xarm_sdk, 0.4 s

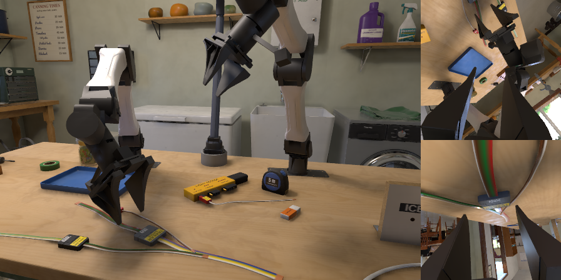R 490 -118 44, 26 62 -74, -93 37 -2, 61. L 436 57 309, 14 -65 -75, 54 -59 60, 37. Camera 985 130 333, -96 -14 -24, -15 99 0
right.set_servo_cartesian([490.2, -117.6, 44.1, -178.7, 42.6, -110.9])
right.set_gripper_position(687)
left.set_servo_cartesian([435.9, 57.2, 309.3, 141.3, 15.8, 30.5])
left.set_gripper_position(415)

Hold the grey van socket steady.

right.set_servo_cartesian([493.5, -96.9, 18.2, -179.9, 42.2, -112.0])
right.set_gripper_position(686)
